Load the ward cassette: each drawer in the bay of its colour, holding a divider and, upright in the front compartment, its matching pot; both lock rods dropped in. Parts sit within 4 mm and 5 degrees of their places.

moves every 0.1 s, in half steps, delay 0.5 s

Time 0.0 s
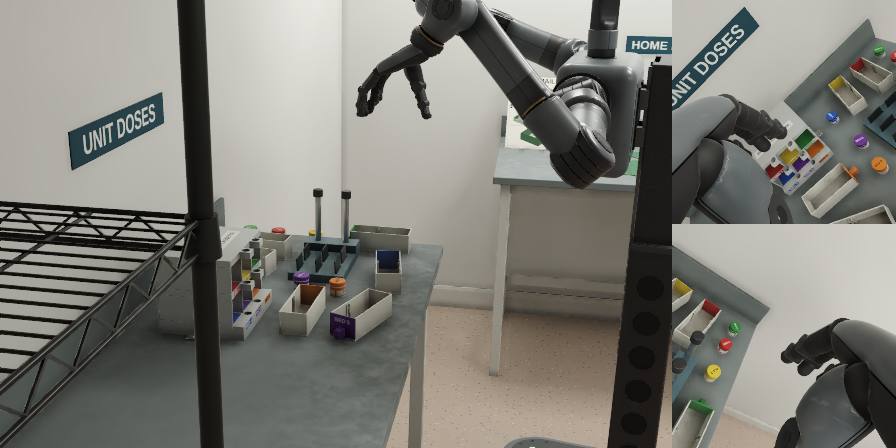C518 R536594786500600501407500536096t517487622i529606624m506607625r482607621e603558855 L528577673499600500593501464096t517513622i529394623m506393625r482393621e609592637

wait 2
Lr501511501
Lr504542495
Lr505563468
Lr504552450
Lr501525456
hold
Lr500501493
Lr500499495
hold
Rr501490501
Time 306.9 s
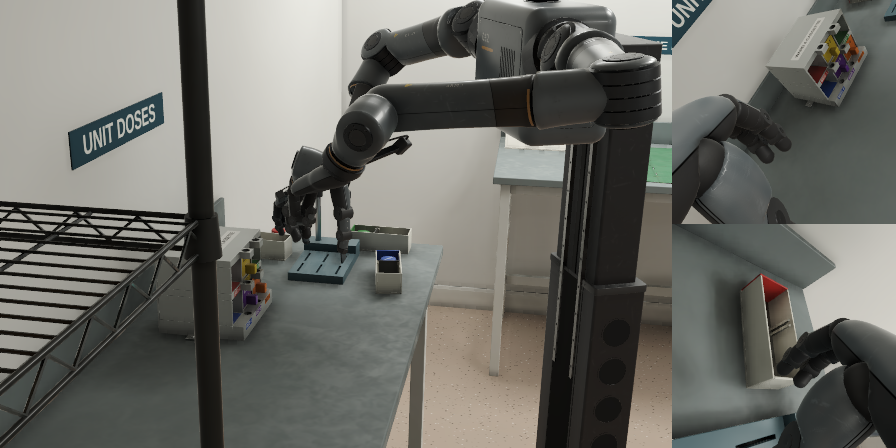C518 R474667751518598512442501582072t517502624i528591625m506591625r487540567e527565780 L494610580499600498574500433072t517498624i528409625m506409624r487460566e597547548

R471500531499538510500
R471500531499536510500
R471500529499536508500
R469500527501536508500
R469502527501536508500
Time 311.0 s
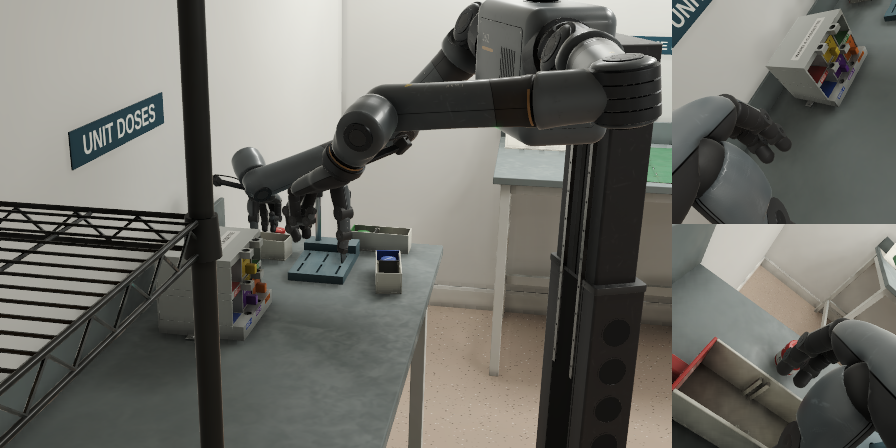C518 R452674772501600499528501596072t517502624i528591625m506591625r487540567e532600750 L494610580499600498574500433072t517498624i528409625m506409624r487460566e597547548

Rt500504500i500495500m500495500
hold
Rt500504500i500495500m500495500
Rt500504500i500495500m500495500
Rt500504500i500495500m500495500
Rt500504500i500495500m500495500
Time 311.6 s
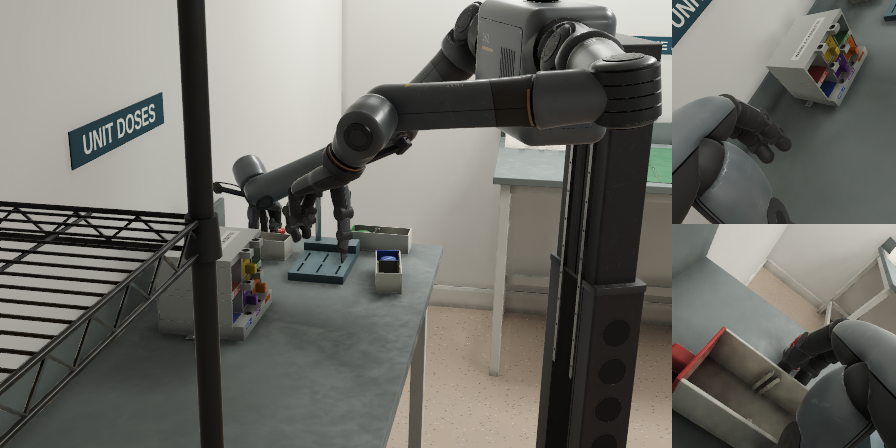C518 R452678772500600500527500596072t517502624i528591625m506591625r487540567e531600748 L494609580499600498574500433072t517498624i528409625m506409624r487460566e597547548

Rt500504500i500495500m500494500
Rt500499500i500499500m500494500
Rt500505500i500498500m500498499
Rt500515499i500494499m500495498r500500498
Rt501525497i499490499m500492497r500500497
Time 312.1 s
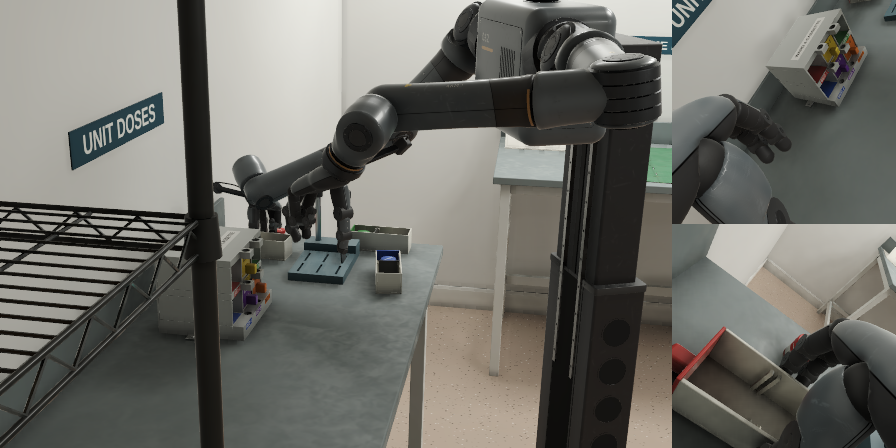C518 R452678772500600500527500596057t517508624i527582625m506583625r487540567e531600748 L494610580499600498574500433072t517498624i528409625m506409624r487460566e597547548

Rt501525497i499489499m500489498
R500498500t502525496i499487498m500487497r500500497
R500496500r500500497
R500486500r500500497
R500470500r500500497
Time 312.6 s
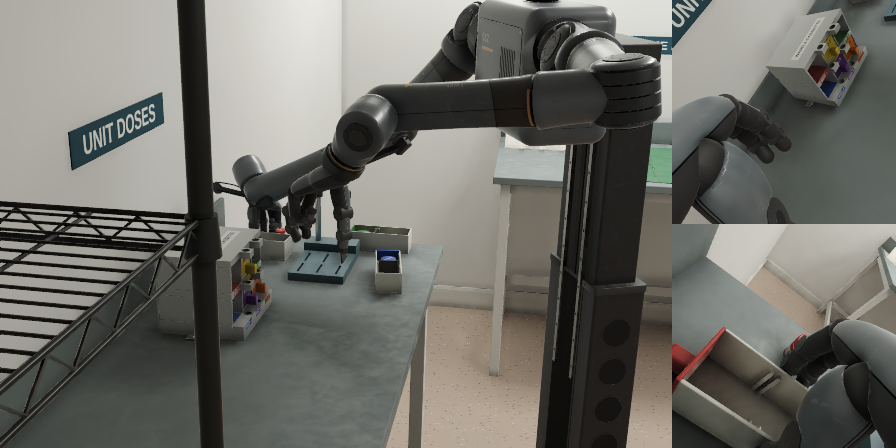C518 R452678772500600500527500596053t517510624i527580624m506580625r487540566e531600748 L494610580499600498574500433072t517498624i528409625m506409624r487460566e597547548

R500456498500494500500
R505452494500484500500t503525496r500501497
R512450485500474500500
R523450472500466500500
R532454459500462498500r500501499
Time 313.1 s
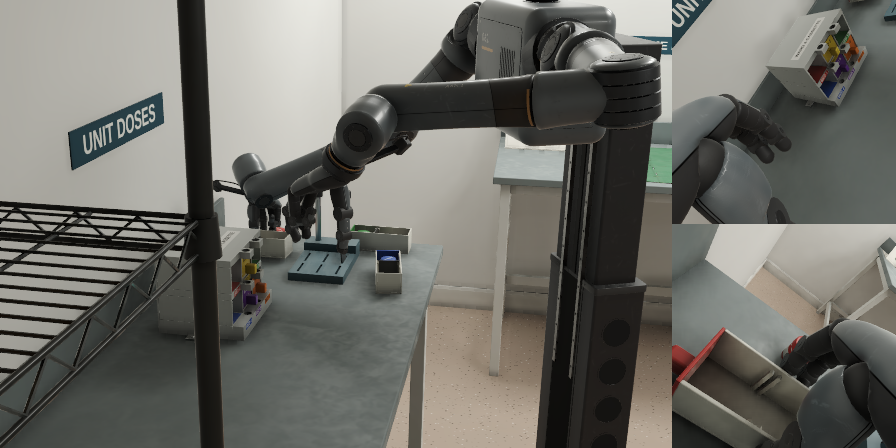C518 R452676771500600500527500596052t516511624i527579624m506580624r487540561e532600749 L494610580499600498574499433072t517498624i528409625m506409624r487460566e597547548

R539466452500462498500
R539478446500462500500e551508533
R540488442500462500500r500501499e547504529
R540492440498462500500e544502524
R540496442498462500500
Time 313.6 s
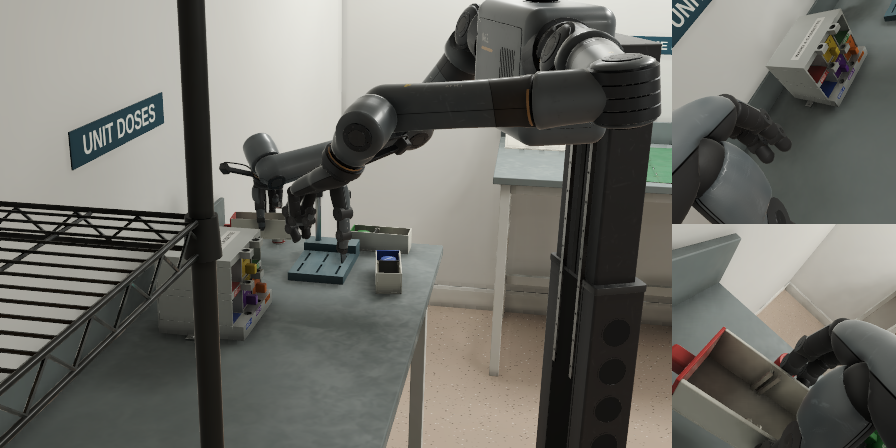C518 R456663767500600500506500600052t517511624i527579624m506580624r487541558e541603758 L494610580499600498574499433072t517498624i528409625m506409624r487460566e597547548

R540500442500462500500
R540500440500462500500
R538500439498462500500
R538500439498462498500
R536500439500462500500e516492518
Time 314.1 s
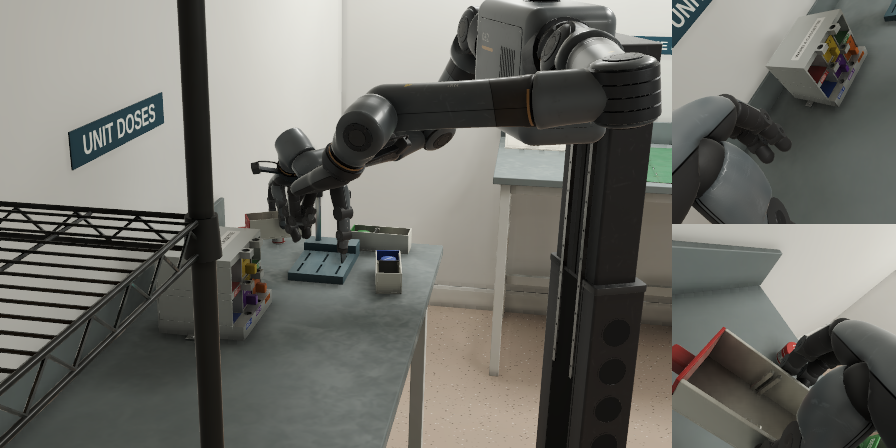C518 R466658752500600500470500596052t517511624i527579624m506580624r486543557e555605766 L494609580499600498574499433072t517498624i528409625m506409624r487460566e597547548

R534500437500462500500e510492517
R532500437500464500500e509494511
R532500437500464500500e507496509
R531500435498462500500e503496506
R529500434498462498500e498496504
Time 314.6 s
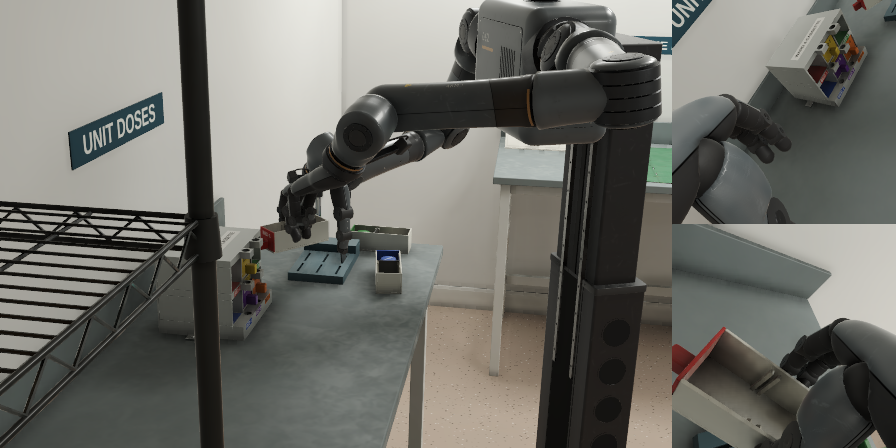C518 R477658735501600500439500579052t517511624i527579624m506580624r486543556e564605770 L494610580499600498574500433072t517498624i528409625m506409624r487460566e597547548

R525500434500462500500e494496501
R523500432500462500500e490498499
R523500432498462500500e488500497
R519498432498462500500e484500494
R519500430500462500500e481502490
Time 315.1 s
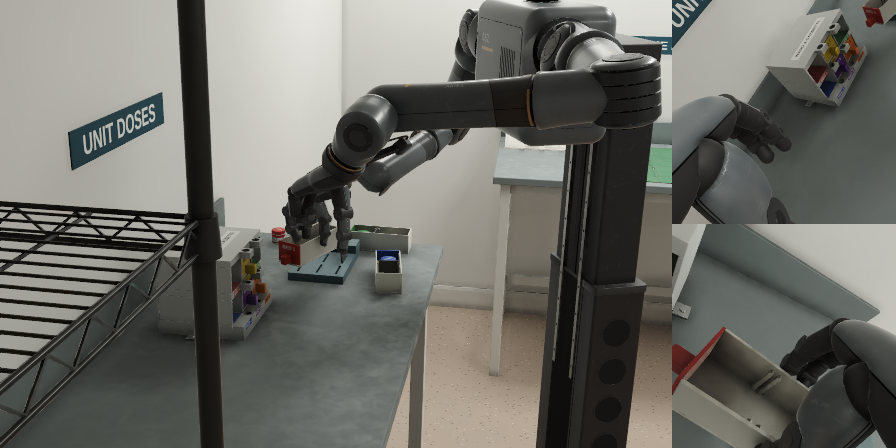C518 R485658718500600500415500553052t517511624i527579624m506580624r486543556e566604773 L494610580499600498574499433072t517498624i528409625m506409624r487460566e597547548

R515498429500462500500e477502488
R513500431498462500500e475502486
R511500429498462500500e472502483
R509500429500462500500
R507498428500462500500
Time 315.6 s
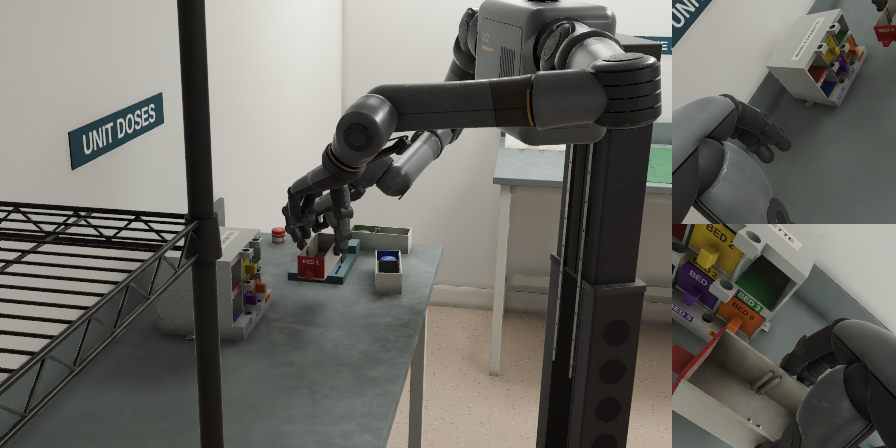C518 R491658700500600501402500520052t517511624i527579624m506580624r486543556e563603773 L494609580499600498574499433072t517498624i528409625m506409624r487460566e597547548

R507498428498462500500
R505500428498462498500
R501498428498462500500
R499498430500462500500e455494469
R499498428500462500500e451492465
